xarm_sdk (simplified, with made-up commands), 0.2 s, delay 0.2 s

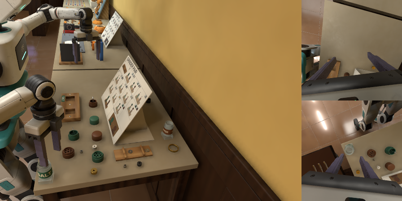R 257 -399 114, -1 0 -100, 48 88 0, 65. L 420 300 183, 0 0 -100, 93 37 0, 128. Base. Camera 361 -1008 693, 31 80 -51, 95 -29 11
right.set_servo_cartesian([256.8, -398.8, 113.7, -179.8, -0.5, 151.1])
right.set_gripper_position(432)
left.set_servo_cartesian([419.7, 300.2, 183.3, -179.8, 0.2, 111.8])
left.set_gripper_position(850)
base.move(0.0, 0.0, 0.0)

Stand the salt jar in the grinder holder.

right.set_servo_cartesian([238.0, -401.3, 119.1, -179.9, -6.1, 165.9])
